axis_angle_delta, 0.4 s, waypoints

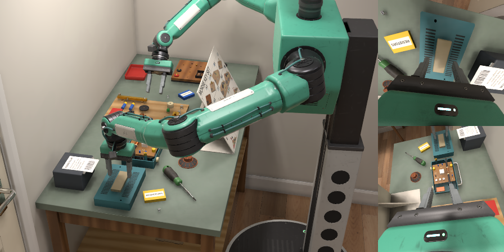R 596 -160 207, 8 70 -71, 99 -11 0, 42. L 668 208 77, 0 0 -100, 99 -10 0, 60. Base. Camera 278 1639 1245, 8 -83 -55, -100 -10 0

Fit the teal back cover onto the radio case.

right position: 0.0 -0.1 0.0; rotation: -0.29 0.73 -0.62 0.5
left position: 0.0 0.1 -2.9; rotation: -0.16 0.24 -0.96 0.4
base: 0.0 0.0 0.0
